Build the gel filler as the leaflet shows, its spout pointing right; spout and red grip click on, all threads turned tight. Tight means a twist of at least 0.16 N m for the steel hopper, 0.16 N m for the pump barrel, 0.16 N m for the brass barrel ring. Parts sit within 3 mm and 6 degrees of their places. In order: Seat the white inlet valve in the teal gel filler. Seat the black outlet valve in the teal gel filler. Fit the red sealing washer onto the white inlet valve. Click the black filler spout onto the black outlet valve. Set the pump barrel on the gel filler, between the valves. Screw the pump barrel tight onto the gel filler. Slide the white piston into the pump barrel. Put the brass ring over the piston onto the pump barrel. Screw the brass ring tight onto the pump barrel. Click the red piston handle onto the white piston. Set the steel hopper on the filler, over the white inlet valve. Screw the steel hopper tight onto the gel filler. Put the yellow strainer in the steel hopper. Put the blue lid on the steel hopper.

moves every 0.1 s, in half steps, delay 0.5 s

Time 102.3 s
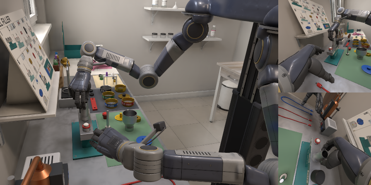C524 R446610458500600500475500403026t514526624i524566625m506567625r491541557l479541552e515588497 L484612395494574567582542461096t515512623i521394624m504394625r487393622l472396602e584589339

R504500498502602500500
R504500496502602500500
R504500496502602500500
R504500496502602498500
R502498496502602498500e441470458
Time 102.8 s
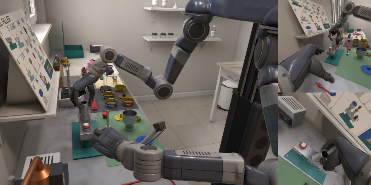C524 R446610458500600499406500466026t514526624i525566625m507567625r490542556l478542551e531598490 L484612395494574567582542461096t515512623i521394624m504394625r487393622l472396602e584589339

R502498496502602500500
R502498496502598500500t506527491
R502498498502580498500e455458441
R500496498502562498500e480466426
R500496498500554498500e494466410
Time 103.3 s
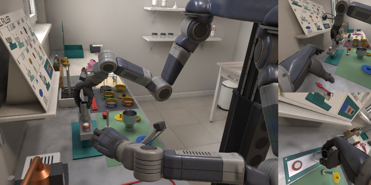C524 R446610458500600499419501558026t514526624i525567625m507567625r490543556l478542551e528597481 L484612395494574567582542461096t515512623i521394624m504394625r487393622l472396602e584589339

R502498498500552500500e496458410
R502498498502556500500e489444417
R502498496502552498500e480438430
R502498496500530498500
hold
